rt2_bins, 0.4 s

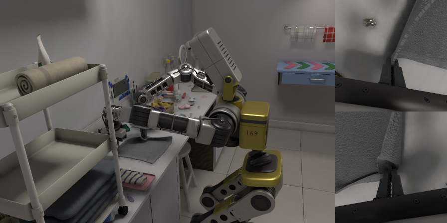R 507 -45 794, 0 0 -100, 100 -1 0, 4. L 560 160 793, 0 0 -100, -100 2 0, 3. Base. Camera -159 1219 1492, 35 -86 -37, -93 -36 -6

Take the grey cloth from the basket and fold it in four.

0 128 127 128 128 128 128 249 128 128 128 128 128 128 255 128 128 128
